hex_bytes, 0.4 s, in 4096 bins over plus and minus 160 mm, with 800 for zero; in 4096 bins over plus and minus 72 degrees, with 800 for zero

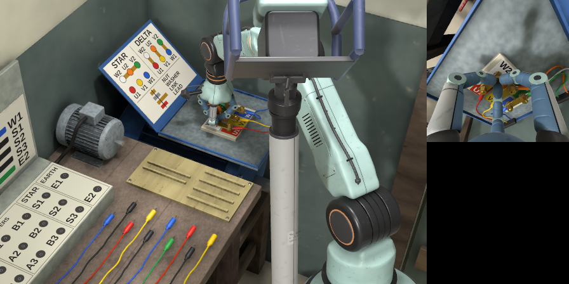R 27 1314 1528, -1 100 1, 21 0 98, 7, tips 0 -12 132, 10 6 133, -10 6 133. Base. Camera 1344, 1 67 74, 100 -2 0

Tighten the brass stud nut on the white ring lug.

8057FE8007FC7FCD0DFFF800800800800800800800800800800800800
